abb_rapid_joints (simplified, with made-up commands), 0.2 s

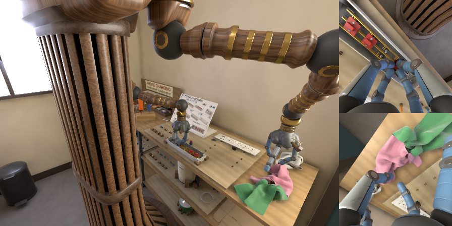R joints 82 89 -128 93 86 -52 -64, 502 -648 132, 0 0 -100, 22 97 0, 23, tips 0 -21 179, 146 0 158, 0 21 179, -142 0 161. L joints 26 42 -107 106 40 -91 75, 415 -78 57, 0 0 -100, -98 19 0, 15, tips 0 16 179, 17 0 179, 0 -18 179, -17 0 179. Torso joints 510. Camera -393 -626 677, 72 58 -37, 63 -78 0
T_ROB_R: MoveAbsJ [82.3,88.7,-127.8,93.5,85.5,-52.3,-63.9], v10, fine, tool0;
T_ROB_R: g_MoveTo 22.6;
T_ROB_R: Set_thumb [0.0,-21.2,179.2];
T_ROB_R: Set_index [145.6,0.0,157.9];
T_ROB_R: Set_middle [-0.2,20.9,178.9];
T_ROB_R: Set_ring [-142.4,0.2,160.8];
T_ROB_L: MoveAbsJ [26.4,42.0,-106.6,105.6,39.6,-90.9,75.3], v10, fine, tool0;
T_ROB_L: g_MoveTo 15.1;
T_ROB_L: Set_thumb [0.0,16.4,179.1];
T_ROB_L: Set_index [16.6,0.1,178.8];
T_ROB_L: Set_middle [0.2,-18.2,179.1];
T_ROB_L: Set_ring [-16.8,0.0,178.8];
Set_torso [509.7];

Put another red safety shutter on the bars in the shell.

T_ROB_R: Set_thumb [0.0,-21.5,179.2];
T_ROB_R: Set_index [144.8,0.0,158.2];
T_ROB_R: Set_middle [-0.2,20.6,178.7];
T_ROB_R: Set_ring [-146.8,0.2,156.5];
T_ROB_L: MoveAbsJ [26.3,41.9,-106.7,105.6,39.5,-90.9,75.4], v10, fine, tool0;
T_ROB_L: g_MoveTo 0.0;
T_ROB_L: Set_thumb [0.0,11.5,176.5];
T_ROB_L: Set_index [10.3,0.0,175.5];
T_ROB_L: Set_middle [0.1,-10.9,175.1];
T_ROB_L: Set_ring [-10.2,0.0,175.3];
